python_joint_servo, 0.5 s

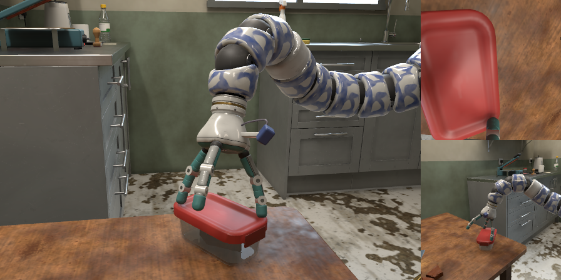R joints -45 14 30 21 65 -35 40, 787 137 96, 21 37 -91, 98 -1 22, 142, tips 0 -83 146, 71 41 147, -70 44 146. Torso joints 326. Camera 891 709 366, -16 -95 -27, -99 17 1
arm.servo_j([-0.787, 0.239, 0.524, 0.361, 1.131, -0.603, 0.696])
arm.gripper.move(0.142)
arm.move_thumb(0.000, -0.083, 0.146)
arm.move_index(0.071, 0.041, 0.147)
arm.move_middle(-0.070, 0.044, 0.146)
torso.move(0.326)

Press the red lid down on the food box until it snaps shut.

arm.servo_j([-0.767, 0.243, 0.519, 0.365, 1.151, -0.607, 0.699])
arm.move_thumb(0.000, -0.082, 0.146)
arm.move_index(0.071, 0.042, 0.147)
arm.move_middle(-0.072, 0.037, 0.147)
torso.move(0.325)
